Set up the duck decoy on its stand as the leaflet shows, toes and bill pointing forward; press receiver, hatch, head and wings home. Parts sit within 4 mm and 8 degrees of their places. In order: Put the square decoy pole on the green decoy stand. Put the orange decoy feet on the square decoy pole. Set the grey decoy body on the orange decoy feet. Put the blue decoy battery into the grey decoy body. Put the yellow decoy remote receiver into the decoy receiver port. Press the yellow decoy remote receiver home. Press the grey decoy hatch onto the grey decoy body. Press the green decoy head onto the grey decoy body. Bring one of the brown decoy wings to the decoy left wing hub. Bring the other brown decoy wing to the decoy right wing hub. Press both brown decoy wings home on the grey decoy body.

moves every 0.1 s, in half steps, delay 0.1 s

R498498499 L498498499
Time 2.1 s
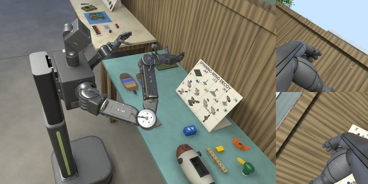C542 R562652509541493591591514460081t513490603i518589604m503590605r489590602l476588586e525692416 L499684593598483496502535406081t513510603i518411604m503411605r489410602l476412586e406756578

L498506510499498502500
L498518525498496506500
L498532545493494512500
L499542558489490519500
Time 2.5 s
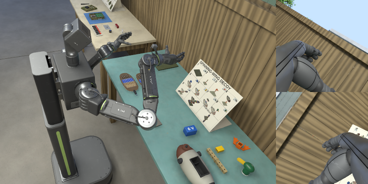C542 R562652509541494591591514461081t513490603i518589604m503590605r489590602l476588586e525692416 L499687597599486498503534406081t513510603i518411604m503411605r489410602l476412586e404755579

L500550570486486527500e478478530
L501556579482482531500e482474536
L502560586481482533500e488470538
L500562590481480533500e492470538
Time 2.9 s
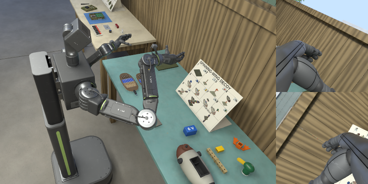C542 R562652509541494591591514461081t513490603i518589604m503590605r489590602l476588586e525692416 L500698612600504508507525403081t513510603i518411604m503411605r489410602l476412586e400751584

L501562588483480534500
L501560583483482534500
L502554575484484532500
L502546566486486527500
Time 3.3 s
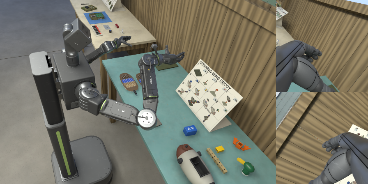C542 R562652509541494591591514460081t513490603i518589604m503590605r489590602l476588586e525692416 L500710628595525517513516402081t513510603i518411604m503411605r489410602l476412586e400746590

L500538555489488521500
L499530543492492514500
L499520528
L498510514498498504500e499494506
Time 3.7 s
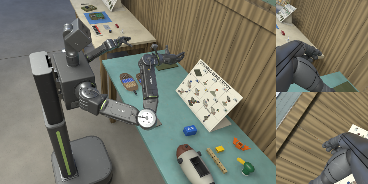C542 R562652509541494591591514460081t513490603i518589604m503590605r489590602l476588586e525692416 L500716636591536520517512402081t513510603i518411604m503411605r489410602l476412586e401744592

Le500494504
hold
hold
hold
hold
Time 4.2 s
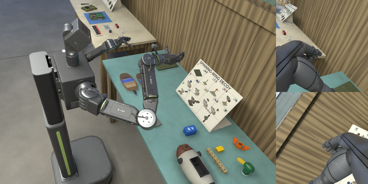C542 R562652509541494591591514460081t513490603i518589604m503590605r489590602l476588586e525692416 L500717637591537520517512402081t513510603i518411604m503411605r489410602l476412586e401743593

hold
L497496497
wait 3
L498498499 B501499500
B505494500
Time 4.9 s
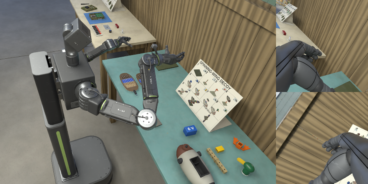C542 R562652509541494591591514460081t513490603i518589604m503590605r489590602l476588586e525692416 L500717637591537520517512402081t513510603i518411604m503411605r489410602l476412586e401743593

R499500497 B512486499
B520477499
B527469498
B533461498
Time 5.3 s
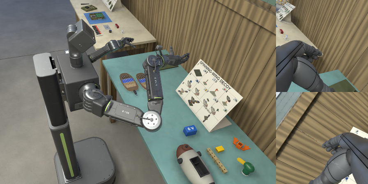C542 R573652504541494591591514460081t513490603i518589604m503590605r489590602l476588586e536692411 L512717632591536520517512402081t513510603i518411604m503411605r489410602l476412586e413743588

B538456498
B541453497
B542452497
B541453497
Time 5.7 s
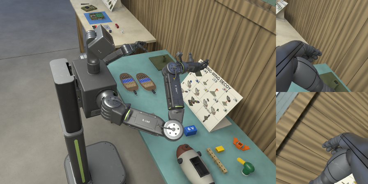C542 R598652492542494591590514459081t513490603i518589604m503590605r489590602l476588586e560692399 L538717620591537519516512402081t513510603i518411604m503411605r489410602l476412586e438743577

B538456498
B534460498
B529466498
B523474498
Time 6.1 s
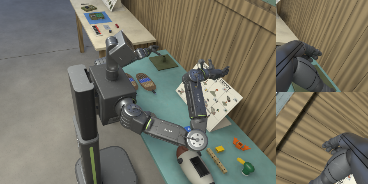C542 R620652480542493590590515459081t513490603i518589604m503590605r489590602l476588586e581692388 L561716609591537519515512402081t513510603i518411604m503411605r489410602l476412586e460743567

B515483499
B507492500
hold
hold
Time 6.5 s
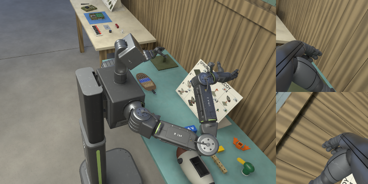C542 R625652478542493590590514459081t513490603i518589604m503590605r489590602l476588586e586692386 L566716607591537519515512402081t513510603i518411604m503411605r489410602l476412586e465743565

hold
hold
hold
hold
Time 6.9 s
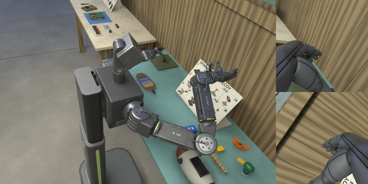C542 R625652478542494590590514459081t513490603i518589604m503590605r489590602l476588586e586692386 L566717607591537519515512402081t513510603i518411604m503411605r489410602l476412586e466743565

hold
hold
hold
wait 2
Lr500504501
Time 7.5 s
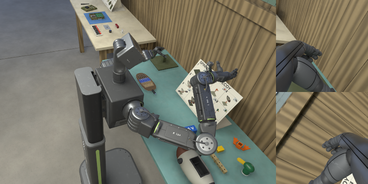C542 R625652478542494590590514459081t513490603i518589604m503590605r489590602l476588586e586692386 L566717607591537519515512402081t513510603i518411604m503411605r489410602l476412586e466743565

Li501500500m501500500r500524499l501513505
Li502500500r501551481l504539502
Lm502500500r502550460l506553481
Lr503529456l504540462
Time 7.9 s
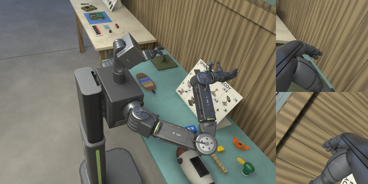C542 R625652478542494590590514459081t513490603i518589604m503590605r489590602l476588586e586692386 L566716607591537519515512402081t513510603i519411604m504411605r490459585l479450587e466743565

Lr502508471l503517464
Ll501502482
Lr500500497l500500494
L498502506499500502500t500496501i500507501m500504500l500500497
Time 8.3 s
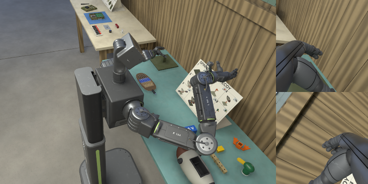C542 R625652478542494590590514459081t513490603i518589604m503590605r489590602l476588586e586692386 L566716607591537519515512402081t513511603i520411604m505411605r492467556l482468552e466743565

L499512522498498504500t500490501i500513501m500510500l500499498
L501524544496494509500t500489501i500513501m500512500
L502534562490490518500t500494500i500504500m500511500
L501540577487486525500t500495500i500503500m500505500
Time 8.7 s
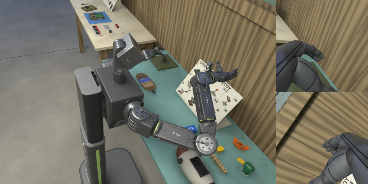C542 R625652478542494590590514459081t513490603i518589604m503590605r489590602l476588586e586692386 L566721614588542520518510402064t513500604i520424606m505422605r492466556l482467550e467742566

L501544592485484530500i500501500m500501500e536462533
L502548601483482534500t500481500i500509500m500507499r500500498l500500498
L500552605482482536500t500497500i500501500m500502500r500500499l500500499
L502554601482482536500t500501500m500500501
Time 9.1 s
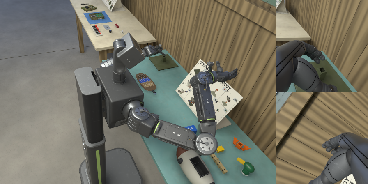C542 R625652478543494590590514459081t513490603i518589604m503590605r489590602l476588586e586692386 L567730632576561523526504404047t513489605i520429606m505428605r492466555l482467549e475735572

L505558594483482534500m500497501r500500501l500500501
L509560580484482532500
L511558559487484529500
L511552540490486522500
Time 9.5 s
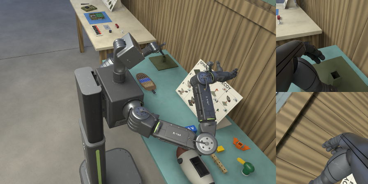C542 R625652478543494590590514459081t513490603i518589604m503590605r489590602l476588586e586692386 L568742648560577523535500406057t513495605i520426606m505425606r492466555l482467550e489729574

L511544524494490515500
L508534512
L504522506500498504500
L502510501
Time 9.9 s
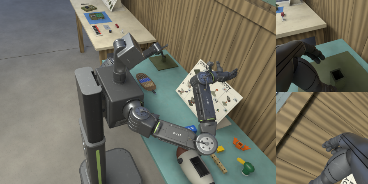C542 R625652478543494590590514459081t513490603i518589604m503590605r489590602l476588586e586692386 L569749651553582523539500408057t513495605i520426606m505425606r492466555l482467550e495727573

hold
hold
hold
L506510501t500496500i500504500m500504500
L514520504498500499500m500505500
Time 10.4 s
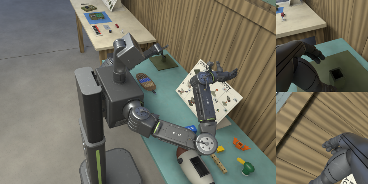C542 R625652478542494590590514459081t513490603i518589604m503590605r489590602l476588586e586692386 L570750651553582523539500408057t513495605i520426606m505425606r492466555l482467550e496727573

L519528506i500504500
L518528508t500496500i500504500m500506500
L517526505500498500500i500504500m500506500
L513520506t500496500i500504500m500506500
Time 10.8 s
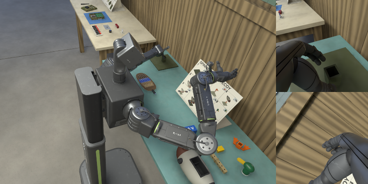C542 R625652478543494590590514459081t513490603i518589604m503590605r489590602l476588586e586692386 L573755653553582522539499408047t513491605i520431606m505432606r492466555l482467550e502725571

L512516503t500496500i500505500m500506500
L506512501t500496500i500505500m500506500
Lt500496500i500505500m500506500
Lt500496500i500506500m500506500
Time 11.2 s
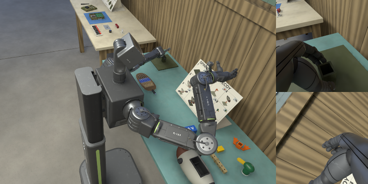C542 R625652478542494590590514459081t513490603i518589604m503590605r489590602l476588586e586692386 L575759654553582523540499408035t513486605i520437606m505439606r492466555l482467550e505723571

L499498497t500495500i500506500m500506500
Lt500495500i500506500m500507500
Lt500495500i500506500m500501499
L499498497t500499500i500502500m500503499
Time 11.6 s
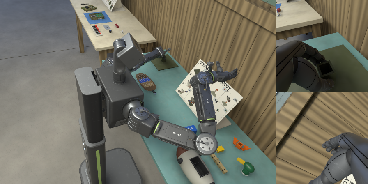C542 R625652478542494590590514459081t513490603i518589604m503590605r489590602l476588586e586692386 L575759654553582523540499408025t513482605i520444606m505444607r492466555l482467550e505723571

Lt501483495i499508497m499511495r500500499l501500499
Lt503468488i498516494m499519492r500500497l501500498
Lt505458479i497522491m499523488
Lt505460479l501500498
Lt505459479i498522491m499524488r500500498l500500498
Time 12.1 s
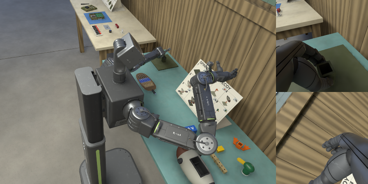C542 R625652478542494590590514459081t513490603i518589604m503590605r489590602l476588586e586692386 L576759654553582523540500408022t512479604i518445605m504445606r492466553l483467548e505723571

Lr500500498
L497494497r500500498l500500498
L499488497
L502482496t505458478r500500498l500499498
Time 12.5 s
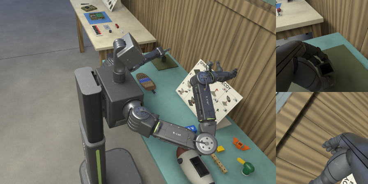C542 R625652479542494590590514459081t513490603i518589604m503590605r489590602l476588586e586692386 L575759654553582522540499409021t513480605i527447605m505446606r492466551l482467546e505723571

L500474496
L500468496
L498462495t507458477i490522490r500499498l500499498
L498462495503502499500t507458477i490519492
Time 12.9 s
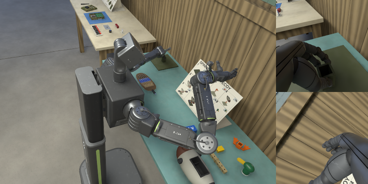C542 R625652479542494590590514459081t513490603i518589604m503590605r489590602l476588586e586692386 L576757654552582522541499409021t510480605i525446605m505446606r492466549l482466544e505723571

L496470494
Lt509459478i498522491r499499499
hold
hold
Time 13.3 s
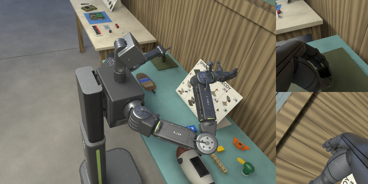C542 R625652479543494590590514459081t513490603i518589604m503590605r489590602l476588586e586692385 L576755654553582522540499408013t509478604i521461600m505444607r491465547l482465543e505723571

Lt509461480i497502499m499526485r500499499
hold
Lt508463481m499528484
L492490499
